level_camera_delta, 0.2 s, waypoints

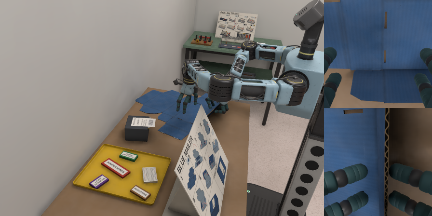R 320 756 1342, -30 93 22, 76 37 -54, 20, tips 19 -18 109, 19 19 109, -19 20 110, -19 -19 110. L 158 687 1254, -1 100 1, 58 0 82, 100, tips 19 58 131, 19 -58 131, -19 -57 131, -19 58 131. Base. Camera 795, 2 49 87, 100 -4 0

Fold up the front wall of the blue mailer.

R499500500500500500491t500505500i500495500m500494500r500505500 L500497495499500500500t500500500i500500500m500500500r500500500 B500500500
